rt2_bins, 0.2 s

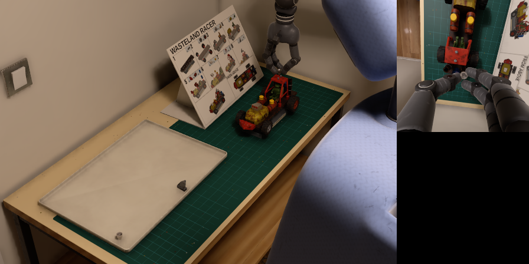R 880 -642 152, -1 0 -100, 93 36 -1, 2, tips 0 -13 177, 15 15 178, -15 7 176. Base. Camera -299 648 1151, 63 -50 -59, -62 -78 -1

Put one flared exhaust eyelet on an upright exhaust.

0 128 128 125 131 123 128 255 128 128 128 128 128 128 128 128 128 128 128 128
